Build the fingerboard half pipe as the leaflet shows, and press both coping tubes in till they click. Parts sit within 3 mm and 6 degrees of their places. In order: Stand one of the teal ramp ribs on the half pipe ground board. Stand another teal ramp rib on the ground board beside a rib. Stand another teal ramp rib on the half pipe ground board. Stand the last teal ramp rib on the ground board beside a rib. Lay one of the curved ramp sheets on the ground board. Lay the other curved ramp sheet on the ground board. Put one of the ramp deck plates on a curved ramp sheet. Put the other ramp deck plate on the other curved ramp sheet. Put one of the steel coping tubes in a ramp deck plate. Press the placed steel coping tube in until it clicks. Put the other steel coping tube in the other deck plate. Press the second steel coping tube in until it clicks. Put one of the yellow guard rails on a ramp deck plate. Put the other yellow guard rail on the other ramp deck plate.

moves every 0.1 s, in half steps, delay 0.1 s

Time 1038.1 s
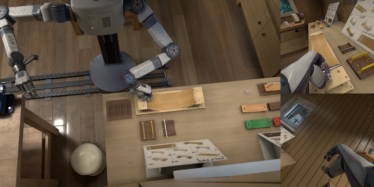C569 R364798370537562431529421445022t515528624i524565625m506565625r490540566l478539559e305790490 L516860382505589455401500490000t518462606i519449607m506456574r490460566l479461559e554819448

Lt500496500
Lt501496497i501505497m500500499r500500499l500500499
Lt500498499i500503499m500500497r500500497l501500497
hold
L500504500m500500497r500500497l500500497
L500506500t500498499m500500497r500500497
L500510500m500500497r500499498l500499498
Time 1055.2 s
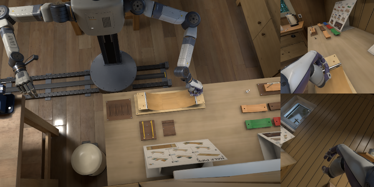C569 R364798370537562431529421445022t515528624i524565625m506565625r490540566l478539559e305790490 L596860390503589454400499491000t518458606i519449608m506455563r490457556l478458551e583798489

L435442503483518517500
L420446506482522522500
L411444504481524526500
L407444503481524529500
L405444502480524530500t503482487i504517486m500500499r499499498l500500499
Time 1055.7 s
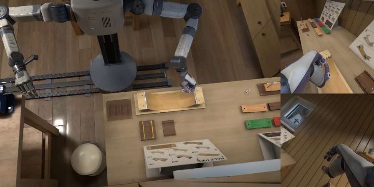C569 R364798370537562431529421445022t515528624i524565625m506565625r490540566l478539559e305790490 L577845390480580443402482509000t518458606i519449608m506455563r490457556l478458551e586790497

L407446503483526530500t502486490i503513489m500499497l500499498
L418450502485524527500t501491494i502509493r500499498
L432458501488520524500t500496497i501504497r500499498l500499498
L453472500492514516500t500501499i501500499m500500499
L472484500495508509500t500502499m500501503r500500501l501501501
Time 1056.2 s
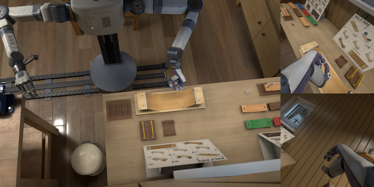C569 R364798370537562431529421445022t515528624i524565625m506565625r490540566l478539559e305790490 L555833391452564440412463530000t518459605i520449608m506454560r490456554l477457549e586784504

L487492500498504506500i500500499m500502505r500501504l501502504
Lm500502506r500502505l501502504
Lt500496498i500503498m500501505r500502504l501502504
Lt502488493i503511492
Lt503481487i504517486m500499500l501500500
